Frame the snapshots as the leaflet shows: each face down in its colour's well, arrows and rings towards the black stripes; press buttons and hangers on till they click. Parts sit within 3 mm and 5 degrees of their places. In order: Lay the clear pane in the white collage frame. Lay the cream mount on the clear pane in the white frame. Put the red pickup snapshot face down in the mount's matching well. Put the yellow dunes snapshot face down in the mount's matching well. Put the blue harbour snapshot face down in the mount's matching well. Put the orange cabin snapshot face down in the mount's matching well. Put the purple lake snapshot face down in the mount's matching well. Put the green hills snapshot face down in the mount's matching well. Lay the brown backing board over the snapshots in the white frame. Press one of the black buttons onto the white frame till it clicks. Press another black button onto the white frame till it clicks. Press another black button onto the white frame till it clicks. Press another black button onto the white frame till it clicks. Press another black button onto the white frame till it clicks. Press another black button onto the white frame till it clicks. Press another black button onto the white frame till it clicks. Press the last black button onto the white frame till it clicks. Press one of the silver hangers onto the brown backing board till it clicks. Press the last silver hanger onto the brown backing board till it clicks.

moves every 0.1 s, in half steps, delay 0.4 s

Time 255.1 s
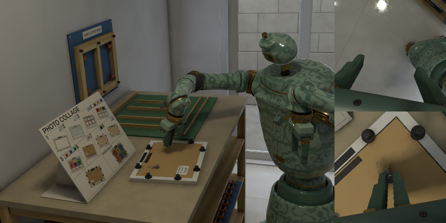C521 R491686658474594523565500576010e523637716 L602668580500600500497500600086e669637563

R494516511500502500500
R499516504
R500512502
R500506502
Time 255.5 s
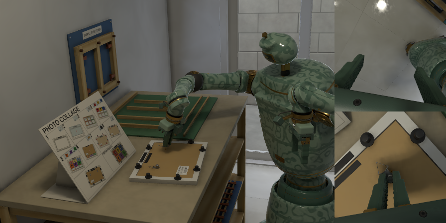C521 R490687660475594522566500575010e522638718 L602668580500600500497500600086e669637563

hold
hold
hold
R502508500
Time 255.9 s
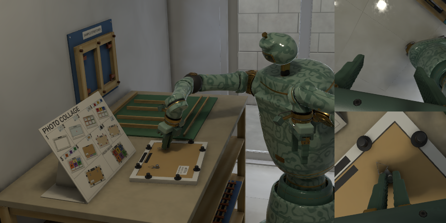C521 R489690661475594522567500575010e521640719 L602668580500600500497500600086e669637563

R502516500
R502524500
R502530500
R502530500
hold
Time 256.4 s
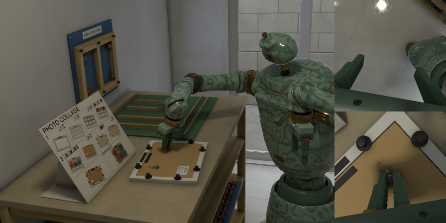C521 R488691661475594522567500575010e521640719 L602668580500600500497500600086e669637563

hold
R502518502
R502508502
R502500502
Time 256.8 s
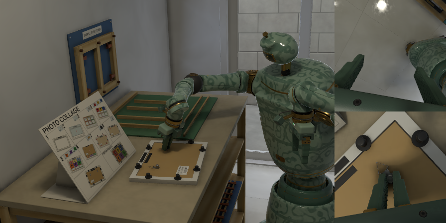C521 R489692661473594522567501575010e521641719 L603668580500600500497500600086e669637563

R500496500
R500494500
hold
hold
R502496500500500500531
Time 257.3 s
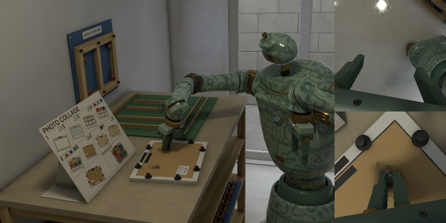C521 R489692661474594522566500575010e521641720 L602668580500600500497500600086e669637563

hold
hold
hold
hold
hold
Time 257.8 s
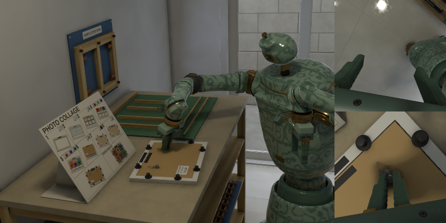C521 R488691661475594522566500575012e521640719 L602668580500600500497500600086e669637563

R502490502
R502476502
R505452505
R516424513
R534410527
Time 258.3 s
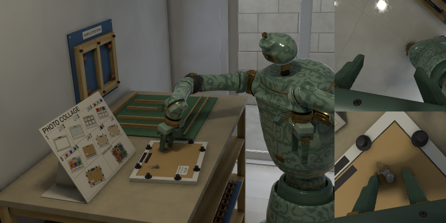C521 R489691661475594522566500575041e521640719 L602668580500600500497500600086e669637563

R549408540
R558416546
R558420548
R549434540
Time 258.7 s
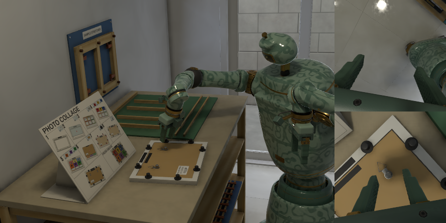C521 R491679663475594522566500575041e522634721 L602668579500600500497500600086e669637563

R536454527e515458527
R519474516
hold
R502498502
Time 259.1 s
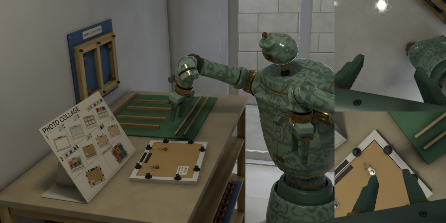C521 R502661673474594522566501575041e523621731 L602668580500600500497500600086e669637563

hold
hold
hold
hold
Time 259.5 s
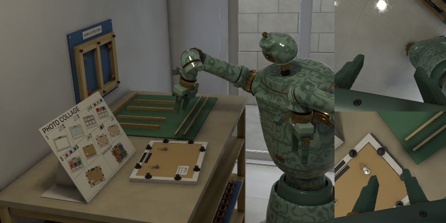C521 R506657676475594522566500575041e525615735 L602668580500600500497500600086e669637563

hold
hold
hold
hold
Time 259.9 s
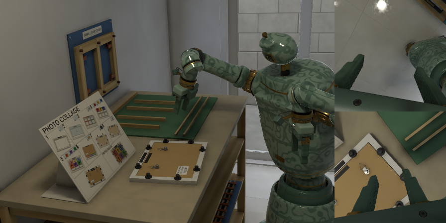C521 R506657676475594522566500575041e525615735 L602668580500600500497500600086e669637563

hold
hold
hold
hold
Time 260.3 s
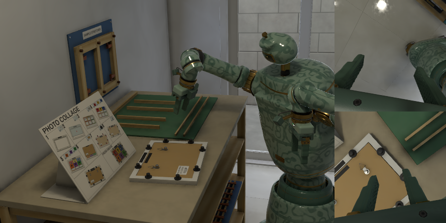C521 R506657676475594523566500575041e525615735 L602668580500600500497500600086e669637563

done
